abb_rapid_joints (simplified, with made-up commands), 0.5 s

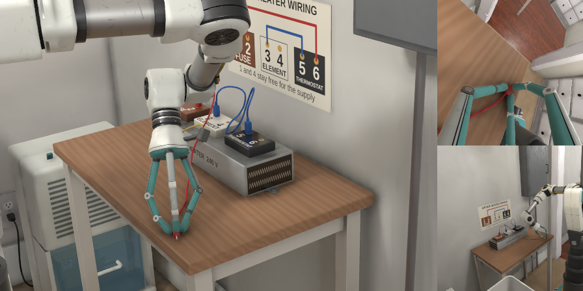R joints 92 21 -129 94 -85 90 70, 360 -196 15, -31 -55 -78, -95 9 31, 13, tips 0 -12 199, 10 6 200, -12 8 200. Torso joints 366. Camera -251 -1286 719, 51 77 -40, 82 -57 -6
MoveAbsJ [92.2,21.0,-128.7,93.7,-84.6,89.8,70.3], v10, fine, tool0;
g_MoveTo 12.6;
Set_thumb [0.0,-12.0,199.1];
Set_index [10.4,5.9,199.6];
Set_middle [-11.5,8.2,199.6];
Set_torso [366.3];

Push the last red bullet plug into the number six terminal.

MoveAbsJ [94.9,23.3,-127.7,97.7,-84.8,89.4,71.9], v40, fine, tool0;
g_MoveTo 0.0;
Set_thumb [0.0,-4.9,197.1];
Set_index [1.2,0.2,195.8];
Set_middle [-2.0,0.9,195.6];
